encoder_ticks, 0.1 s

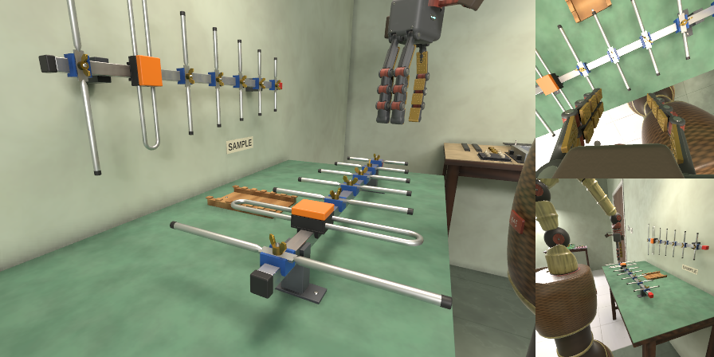R joints -11 -11 39 113 0 38 38, 418 80 226, 2 0 -100, -45 -89 -1, 80. Torso joints 266. Base. Camera 427 668 246, 39 -88 -26, -92 -40 0
1917,1918,2486,3337,2049,2484,2483,80,266,0,0,2048

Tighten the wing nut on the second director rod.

1917,1917,2486,3341,2052,2489,2482,80,266,0,0,2048
